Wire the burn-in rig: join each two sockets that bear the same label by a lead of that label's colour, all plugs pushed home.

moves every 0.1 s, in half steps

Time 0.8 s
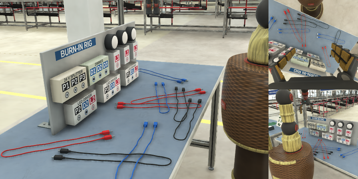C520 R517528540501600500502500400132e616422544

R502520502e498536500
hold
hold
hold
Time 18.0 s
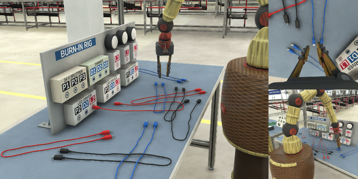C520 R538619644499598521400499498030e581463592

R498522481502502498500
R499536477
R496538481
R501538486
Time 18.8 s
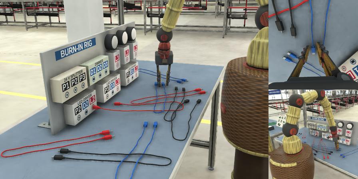C520 R537631640500598522400500499030e576471593

hold
hold
R502504498500502498470
hold
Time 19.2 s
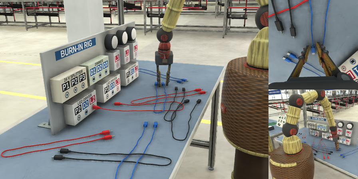C520 R536631640499598521400499500030e576471593

R504504499500500498500
hold
hold
hold
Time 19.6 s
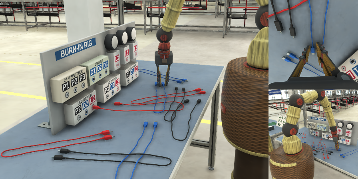C520 R536631640499598521400499499025e576471593

hold
hold
hold
hold
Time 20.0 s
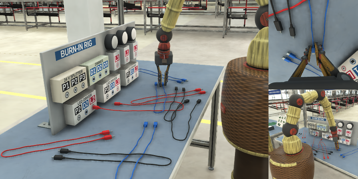C520 R536631640499598521400499500014e576471593

hold
hold
R504476493500492498500
R497450485500484498500
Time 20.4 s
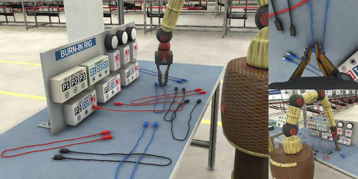C520 R537630639500598521400500498014e577470593

R477430466500476500500
R462432440498470500500
R446444420500466500500
R436454410500466500500
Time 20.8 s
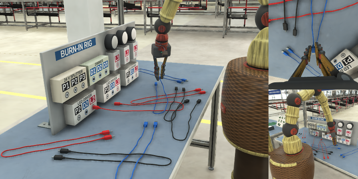C520 R531619632496598521402500481014e578460584

R434464403498466500500
R432464403498466500500
R434468401498466500500
R433466399498466502500
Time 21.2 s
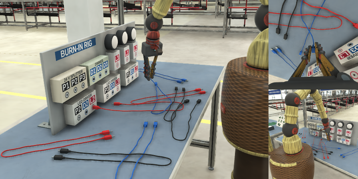C520 R515611610492598520410501456014e575456572

R433466399498466502500
R432466401498466500500
R432466403498466500500
R432466401498466502500
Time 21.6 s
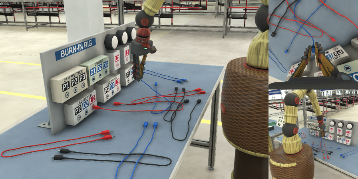C520 R501605590487598517423501436014e572453562

R432466401498466502500
R432466401498466502500
R432464403498466500500
R433466405498466500500
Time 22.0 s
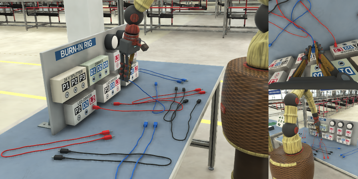C520 R488598570484598513441501419014e569453553

R433470413498468502500
R437476426500470502500
R446488449500476502500
R453496473498482502500
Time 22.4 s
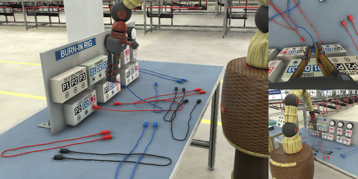C520 R474594555482598510459501409014e565455547

R466500494498490502500
R475498509
R483496511
R488496508
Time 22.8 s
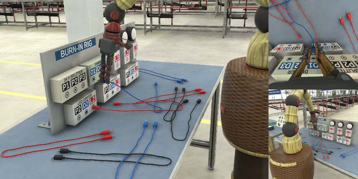C520 R468595555481598508463500407014e562457547

R492496506
R495496505
R497496503
R497498503
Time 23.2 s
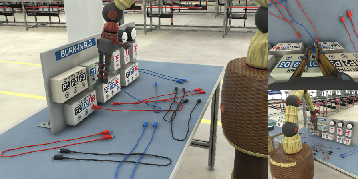C520 R467594555481598508463500407014e561458548

hold
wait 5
R502496502
hold
hold
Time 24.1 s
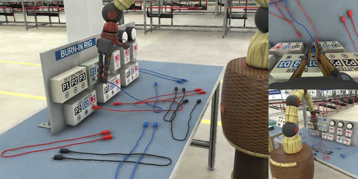C520 R466595556481598508463500407014e560458548

hold
R502496502
R499494504500498500500
R497492505
R495490505
R495492505
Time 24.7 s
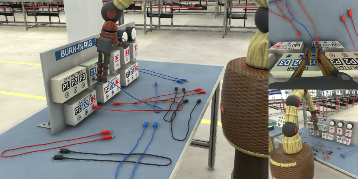C520 R465594556481598508464500407014e560458548

R493494505
R492498506
R490496506
R490496506500500502500
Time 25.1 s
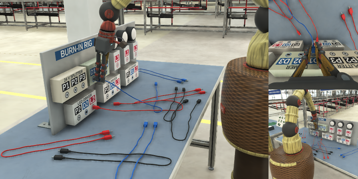C520 R463594557481598508464500407014e559459549

R488494508
R486496507
R484496509
R484496509
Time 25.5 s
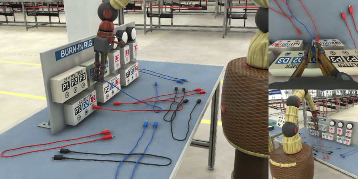C520 R462594558481598507464500407014e558460549

R481494510
R477494511
R472496514
R470496514
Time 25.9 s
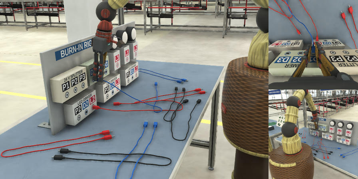C520 R461594558483598507464500407014e556462550

R470494514
R468494515
R500498502500500500500
hold
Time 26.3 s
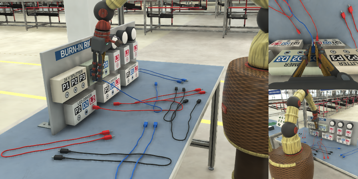C520 R460594558485599506464500407014e554463550

hold
hold
hold
hold
R504496501500500500500
